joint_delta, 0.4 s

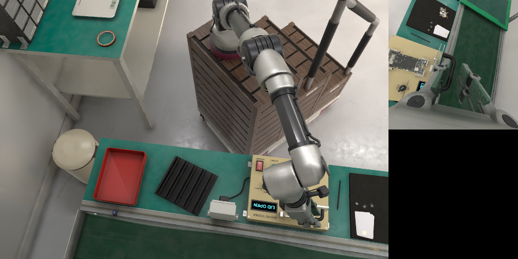R joints -66 55 35 24 71 104, 570 687 290, -23 45 -87, 70 70 18, 24. Camera 877 673 1319, -18 -38 -91, -81 58 -8

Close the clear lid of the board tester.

R501499501500500500484
